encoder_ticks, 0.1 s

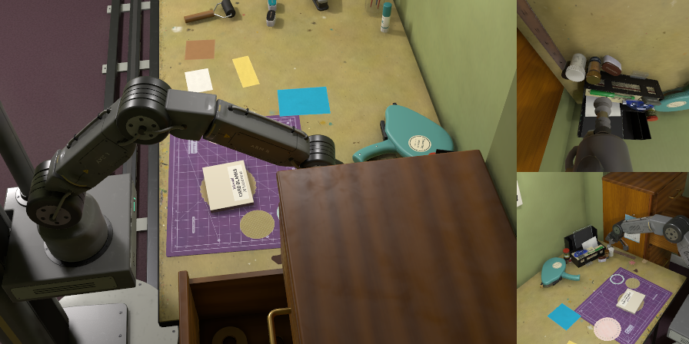R joints 4 39 -4 81 4 33 -18, 702 -81 125, 46 -6 -89, -12 98 -13, 40. Torso joints 365. Base. Camera 452 -910 1301, 3 64 -77, 99 -11 -5
2097,2487,2001,2971,2094,2422,1839,40,365,0,0,2048

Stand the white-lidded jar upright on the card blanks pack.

2095,2488,1999,2969,2093,2422,1841,40,365,-1,-41,2049
